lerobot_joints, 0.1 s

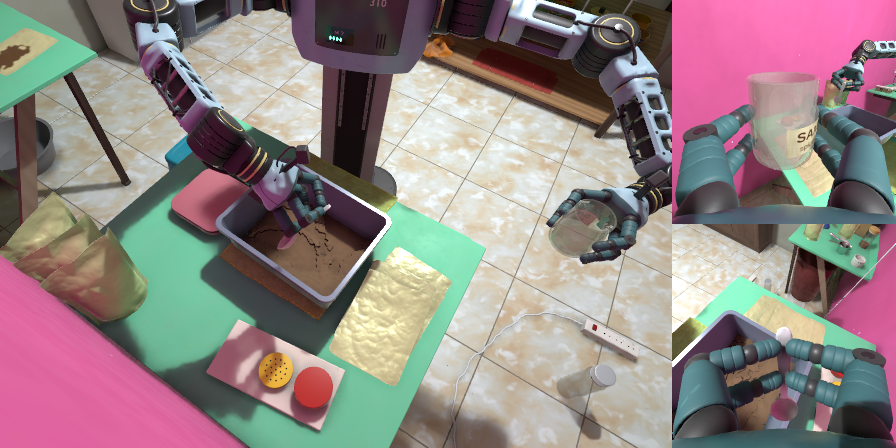R joints 96 33 -97 78 134 -50 22, 578 -2 247, 11 76 -64, 98 3 20, 2, tips 19 -9 108, 19 9 108, -19 9 107, -19 -9 108. L joints 106 77 -126 66 16 69 163, 564 420 300, 59 -81 -3, -81 -59 0, 56, tips 19 35 131, 19 -38 131, -19 -39 131, -19 37 131. Torso joints 604. Base. Camera 965 55 828, -55 -4 -84, -15 99 5
{"right_j1.pos": 95.8, "right_j2.pos": 33.1, "right_j3.pos": -97.4, "right_j4.pos": 77.7, "right_j5.pos": 133.6, "right_j6.pos": -50.0, "right_j7.pos": 21.9, "right_grip.pos": 2, "right_thumb_x.pos": 18.6, "right_thumb_y.pos": -9.3, "right_thumb_z.pos": 107.5, "right_index_x.pos": 18.6, "right_index_y.pos": 9.3, "right_index_z.pos": 107.7, "right_middle_x.pos": -18.6, "right_middle_y.pos": 8.6, "right_middle_z.pos": 107.5, "right_ring_x.pos": -18.6, "right_ring_y.pos": -8.7, "right_ring_z.pos": 107.5, "left_j1.pos": 106.2, "left_j2.pos": 77.1, "left_j3.pos": -125.7, "left_j4.pos": 65.6, "left_j5.pos": 16.4, "left_j6.pos": 68.9, "left_j7.pos": 163.0, "left_grip.pos": 51, "left_thumb_x.pos": 18.6, "left_thumb_y.pos": 35.1, "left_thumb_z.pos": 130.7, "left_index_x.pos": 18.6, "left_index_y.pos": -37.5, "left_index_z.pos": 131.2, "left_middle_x.pos": -18.6, "left_middle_y.pos": -39.0, "left_middle_z.pos": 131.3, "left_ring_x.pos": -18.6, "left_ring_y.pos": 36.8, "left_ring_z.pos": 131.1, "t1.pos": 603.6, "forward.pos": 0.0, "left.pos": 0.0, "turn_left.pos": 0.0}

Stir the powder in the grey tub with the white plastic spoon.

{"right_j1.pos": 93.4, "right_j2.pos": 25.2, "right_j3.pos": -97.5, "right_j4.pos": 72.9, "right_j5.pos": 136.5, "right_j6.pos": -43.5, "right_j7.pos": 34.7, "right_grip.pos": 0, "right_thumb_x.pos": 18.6, "right_thumb_y.pos": -5.8, "right_thumb_z.pos": 105.2, "right_index_x.pos": 18.6, "right_index_y.pos": 3.6, "right_index_z.pos": 103.9, "right_middle_x.pos": -18.6, "right_middle_y.pos": 3.7, "right_middle_z.pos": 103.5, "right_ring_x.pos": -18.6, "right_ring_y.pos": -3.8, "right_ring_z.pos": 103.7, "left_j1.pos": 106.2, "left_j2.pos": 77.1, "left_j3.pos": -125.7, "left_j4.pos": 65.6, "left_j5.pos": 16.4, "left_j6.pos": 68.9, "left_j7.pos": 163.0, "left_grip.pos": 37, "left_thumb_x.pos": 18.6, "left_thumb_y.pos": 6.0, "left_thumb_z.pos": 122.1, "left_index_x.pos": 18.6, "left_index_y.pos": 9.5, "left_index_z.pos": 112.5, "left_middle_x.pos": -18.6, "left_middle_y.pos": 10.0, "left_middle_z.pos": 112.4, "left_ring_x.pos": -18.6, "left_ring_y.pos": -8.9, "left_ring_z.pos": 112.3, "t1.pos": 603.9, "forward.pos": 0.1, "left.pos": 0.0, "turn_left.pos": 0.0}
